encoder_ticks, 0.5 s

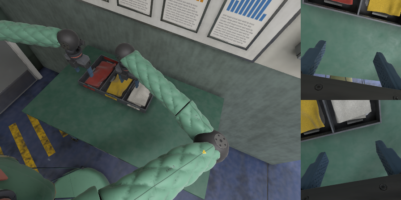R joints 71 40 -76 112 75 -100 68, 709 -129 1052, 2 -7 -100, 2 -100 7, 80. L joints 77 46 -84 119 81 -87 74, 659 125 1051, 0 -8 -100, 1 -100 8, 80. Torso joints 795. Base. Camera 267 -377 1735, 50 13 -86, 40 -91 10
2860,2509,1185,3326,2899,908,2818,80,2924,2571,1094,3406,2971,1055,2885,80,795,0,0,2048

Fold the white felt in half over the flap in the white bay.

2848,2539,1214,3394,2936,920,2859,80,2949,2576,1091,3405,2980,1008,2881,80,795,0,0,2048
